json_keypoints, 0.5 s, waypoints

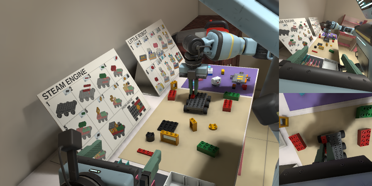R 519 -334 53, -1 0 -100, -99 -16 1, 8. L 415 306 266, 18 -96 -23, -98 -19 0, 110. Base. Camera 182 586 577, 49 -73 -47, -85 -51 -10
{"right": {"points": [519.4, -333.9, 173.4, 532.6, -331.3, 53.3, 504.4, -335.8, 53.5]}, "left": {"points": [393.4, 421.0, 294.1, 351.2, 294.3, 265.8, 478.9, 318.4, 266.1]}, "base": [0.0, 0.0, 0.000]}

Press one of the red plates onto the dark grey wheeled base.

{"right": {"points": [519.2, -334.1, 156.0, 527.7, -332.3, 35.9, 507.6, -335.4, 36.1]}, "left": {"points": [393.9, 420.6, 294.0, 351.7, 293.9, 265.6, 479.4, 318.0, 265.9]}, "base": [-0.1, 0.0, 0.000]}
